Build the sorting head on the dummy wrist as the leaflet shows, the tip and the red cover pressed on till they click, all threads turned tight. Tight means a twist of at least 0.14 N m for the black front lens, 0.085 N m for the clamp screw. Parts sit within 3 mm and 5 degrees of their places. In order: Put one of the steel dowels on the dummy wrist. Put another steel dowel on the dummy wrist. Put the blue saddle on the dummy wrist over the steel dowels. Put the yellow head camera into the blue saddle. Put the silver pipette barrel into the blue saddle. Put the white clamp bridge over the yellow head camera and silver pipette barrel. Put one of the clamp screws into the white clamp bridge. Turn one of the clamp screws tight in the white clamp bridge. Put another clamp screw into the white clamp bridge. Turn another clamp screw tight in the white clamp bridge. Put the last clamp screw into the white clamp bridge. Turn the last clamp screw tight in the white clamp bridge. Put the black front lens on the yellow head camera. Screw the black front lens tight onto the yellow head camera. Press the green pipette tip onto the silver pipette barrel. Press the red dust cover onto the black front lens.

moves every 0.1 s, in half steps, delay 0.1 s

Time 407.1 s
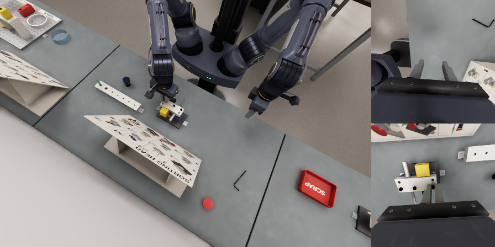C567 R493673352500600500418500558008e482586424 L582651331500600500450500413048e614570399

R499498504501620501500
R500500503501618501500
R500500503500618500500
R499500501500618500500
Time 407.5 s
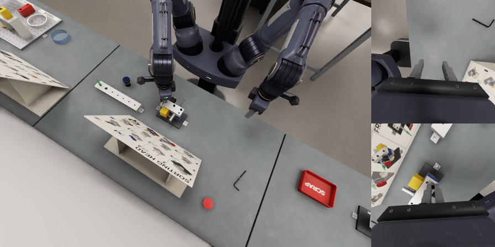C567 R493673352500600500504500600008e490583424 L582651331500600500450500413048e614570399

R499498501501616501500e538494493
R499498501501618501500
R499498501500618500500
R499498501499618501500
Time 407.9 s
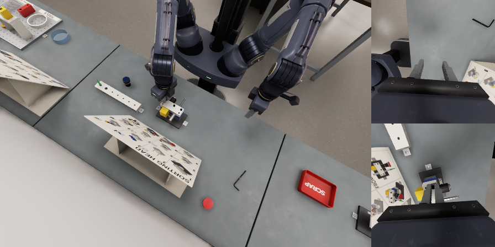C567 R493673352500600501578499563008e497582423 L582651331500600500450500413048e614570399

R499500501499620501500
R499500501500618500500e542500491
R497500500500616500500
R497500500501618501500
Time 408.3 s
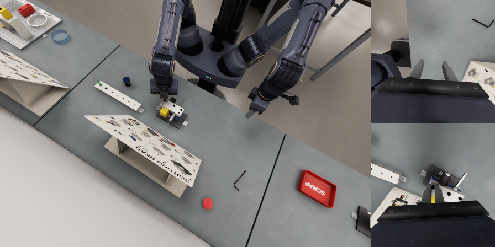C567 R493673352501600501598499480008e506581422 L582651331500600500450500413048e614570399

R497500500500616503500
R497500500500616503500
R497500500499618501500
R497500500499616501500
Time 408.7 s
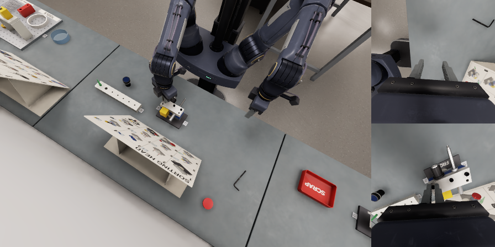C567 R493674352501600501549501413008e514582420 L582651331500600500450500413048e614570399

R497500500499618501500e545512488
R496500501499618501500
R496500501501616501500
R496500501501616501500
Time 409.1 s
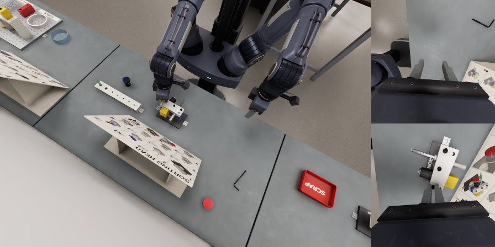C567 R493674352501600501465501406008e522585418 L582651331500600500450500413048e614570399

R496500501500618503500
R496500501500618503500e545524486
R497500503500618503500
R497500503500610503500
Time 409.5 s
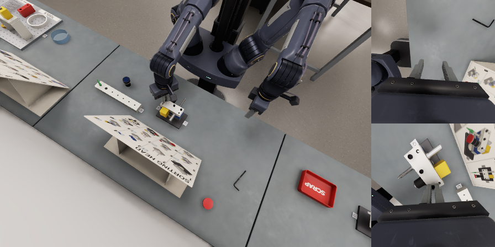C567 R493674352500600501406501467008e531590415 L582651331500600500450500413048e614570399

R497500503500578500500
R497498503500546500500
R497498503500530500500
R497498503499528501500
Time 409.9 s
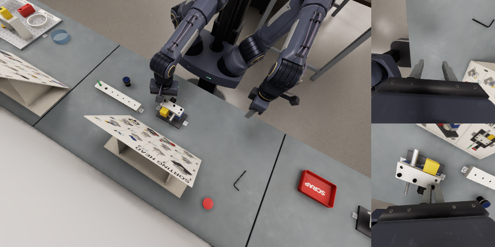C567 R493674352501600500400501507008e534592414 L582651331500600500450500413048e614570399

R497498503499528501500
R497498503500528500500
R497498503501528501500
R497498503501526501500e514514491
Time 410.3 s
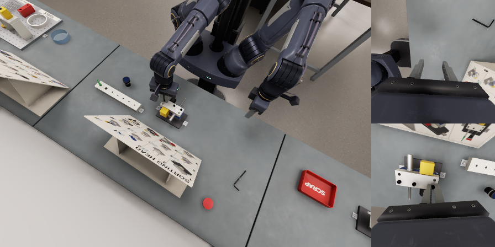C567 R493674352500600500405500531008e536593413 L582651331500600500450500413048e614570399

R497498503500520500500
R499498501500514500500
R497500503500510500500
R497500503499510501500
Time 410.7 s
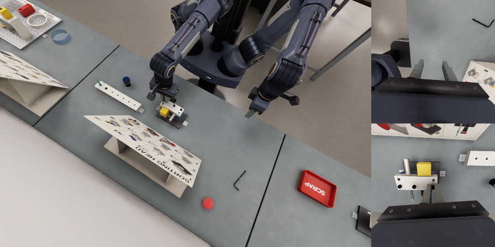C567 R493674352500600501409500542008e538595412 L582651331500600500450500413048e614570399

R500498503500500500500
hold
hold
hold
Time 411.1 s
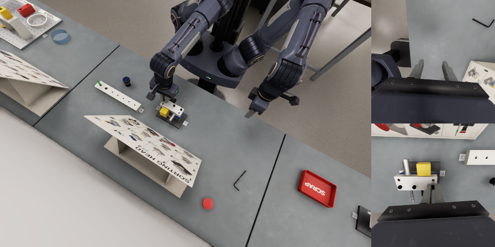C567 R493674352500600501409500542008e538595412 L582651331500600500450500413048e614570399

hold
R500498503500512500500
R500498503500524500500e514516491
R500498503500520500500
hold
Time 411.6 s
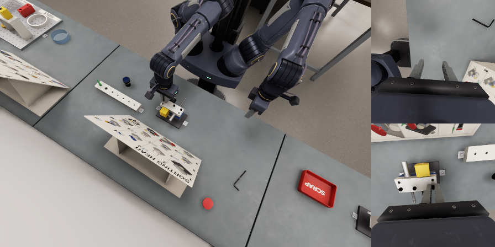C567 R493674352500600501414500551008e540597411 L582651331500600500450500413048e614570399

hold
R500498503499502499510
R500498503499502499508
R500498503500500500500
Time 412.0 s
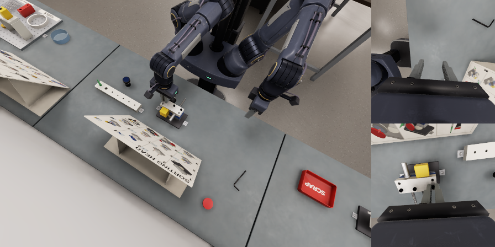C567 R493674352501600500415500552008e540597411 L582651331500600500450500413048e614570399

hold
R499496501
R497486503e503502500
R496472507500498500540e504498504
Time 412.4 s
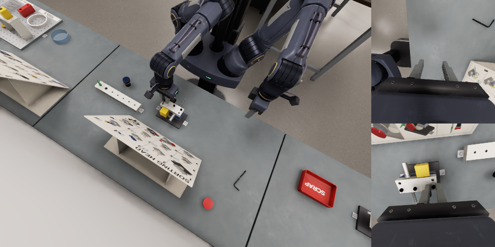C567 R493673352500600501415500552016e540597411 L582651331500600500450500413048e614570399

R492468523500486500500
R483472545500472500500
R465482572499452499500
R448492589499432499500
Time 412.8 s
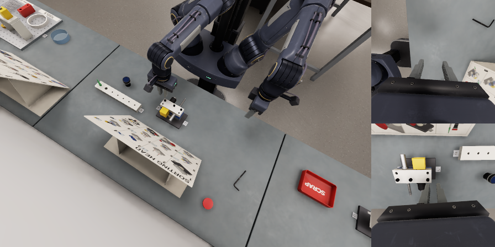C567 R489667360501600501406500534028e539590417 L582651331500600500450500413048e614570399

R431502598500416500500
R420510595499410501500
R407514586499404501500
R402516574500404500500
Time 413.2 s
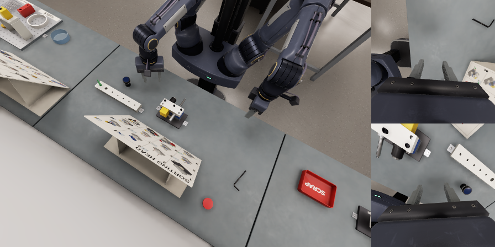C567 R472669380501600500405500469056e524578429 L582651331500600500450500413048e614570399

R396520557501406501500
R389524547501406501500e400496508
R393532532499416501500e405510494
R405538519499430501500
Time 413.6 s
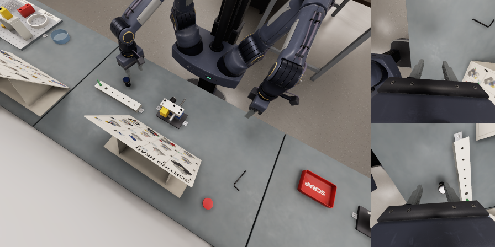C567 R452673389501600501439501421056e508576431 L582651331500600500450500413048e614570399

R435542509500452500500
R466540503500474500500
R489528500
R499518501
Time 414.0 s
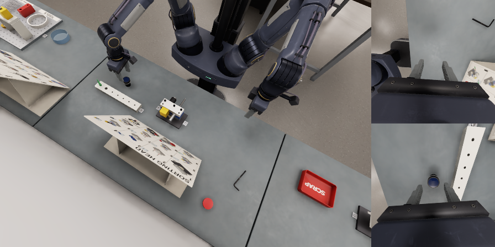C567 R439683390501600500465501406056e493580427 L582651331500600500450500413048e614570399

R501508501
R501506501
hold
hold
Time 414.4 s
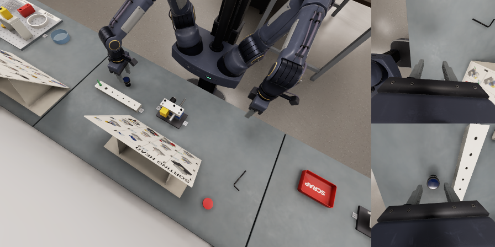C567 R440684390501600500465500406056e493581426 L582651331500600500450500413048e614570399

hold
hold
hold
R501498501
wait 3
R500514500
R500530500499500501500
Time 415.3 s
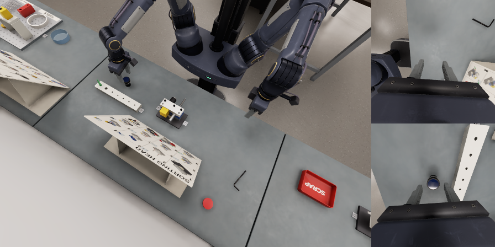C567 R440684390500600500465500406056e493581426 L582651331500600500450500413048e614570399

R501540501
R501536501
R500522503
hold
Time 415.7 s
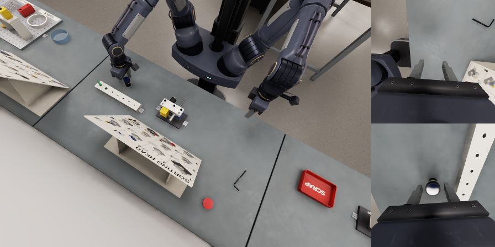C567 R440692390500600500465500406056e491584423 L582651331500600500450500413048e614570399

hold
R501498501500498500460
R501498501500500500460
R501498501500500500460
R501498501500500500460
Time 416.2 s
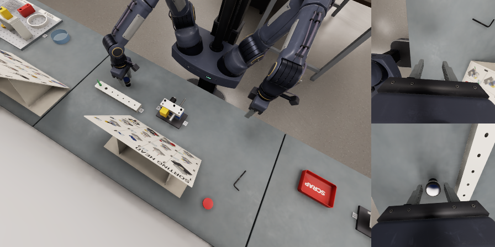C567 R440692390500600500465500406042e491584423 L582651331500600500450500413048e614570399

R501500501500500500463
hold
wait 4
L484502504500502500500
L462506507500508500500
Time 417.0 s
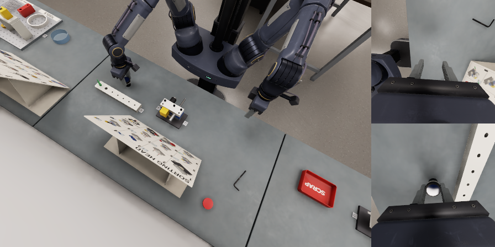C567 R440693390500600500465500406036e491584422 L581651331500600500450500413048e613570399

L431510510500524500500
L407514512500540500500
L386518514500556500500
L373520515500568500500
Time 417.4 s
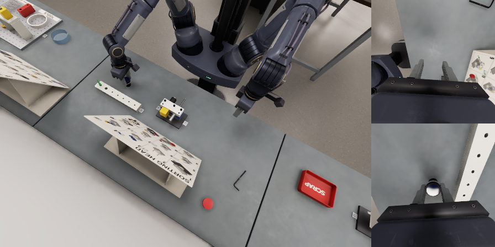C567 R440693390500600500465500406036e491584422 L565654332500600500433500426048e603570394

L366518517499574501500
L366516517499574501500
L369514516500572500500
L366514517500574500500
